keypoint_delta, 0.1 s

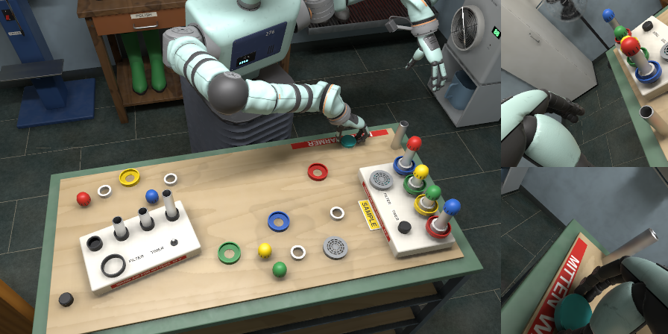R 290 918 829, 0 100 0, 100 0 3, 41, tips 12 10 105, 20 61 106, 5 66 105. L 457 734 884, 0 100 0, -53 0 85, 81, tips 13 10 103, 18 -89 104, 3 -90 105. Base. Camera 1806, 0 79 62, 100 0 0

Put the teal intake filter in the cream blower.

R482485479516501503482501499t501511499i500498499m500496500 L499500500501500500501499500 B500500500
